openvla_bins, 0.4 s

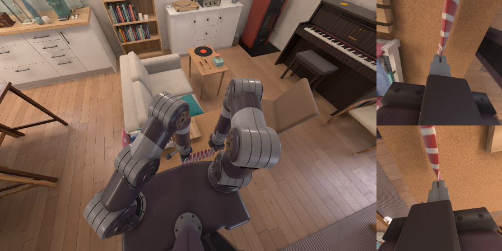R 164 144 817, 0 53 85, -30 -81 51, 2. L -25 191 786, 0 53 85, 29 81 -50, 2. Base. Camera 944, 0 -52 -85

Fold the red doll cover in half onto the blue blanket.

99 112 113 125 128 126 3 99 113 113 128 127 127 4 128 128 128
